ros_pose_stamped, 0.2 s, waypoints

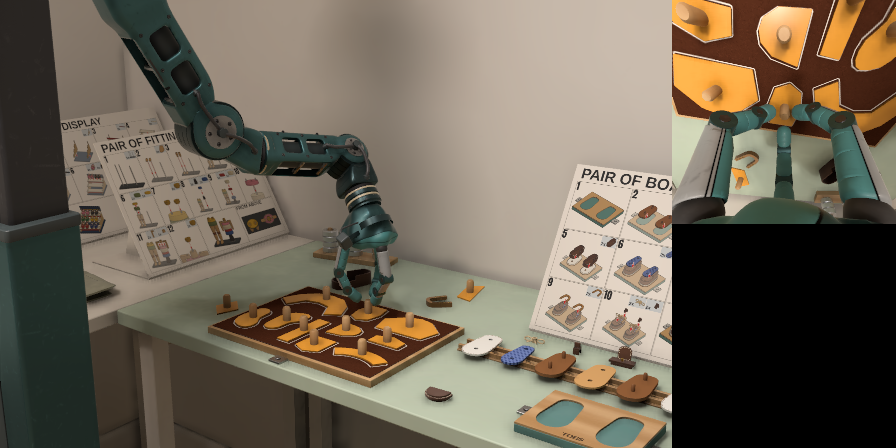R 445 -200 812, 0 0 -100, 32 95 0, 23, tips 0 -20 152, 17 10 152, -17 10 152. Base. Camera -736 -1102 1349, 74 61 -27, 63 -77 -1
pose: {position: {x: 0.4451, y: -0.1998, z: 0.8125}, orientation: {x: -0.161, y: -0.987, z: 0.002, w: 0.000}}
gripper: {position: 0.0234}
thumb: {thumb_x: 0.0000, thumb_y: -0.0201, thumb_z: 0.1520}
index: {index_x: 0.0173, index_y: 0.0100, index_z: 0.1517}
middle: {middle_x: -0.0173, middle_y: 0.0100, middle_z: 0.1517}
base: {forward: 0.0000, left: 0.0000, turn_left: 0.000}

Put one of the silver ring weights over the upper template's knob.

pose: {position: {x: 0.4542, y: -0.1888, z: 0.8514}, orientation: {x: -0.126, y: -0.992, z: 0.002, w: 0.000}}
gripper: {position: 0.0551}
thumb: {thumb_x: 0.0000, thumb_y: -0.0381, thumb_z: 0.1530}
index: {index_x: 0.0333, index_y: 0.0190, index_z: 0.1527}
middle: {middle_x: -0.0333, middle_y: 0.0190, middle_z: 0.1527}
base: {forward: -0.0001, left: 0.0000, turn_left: 0.000}
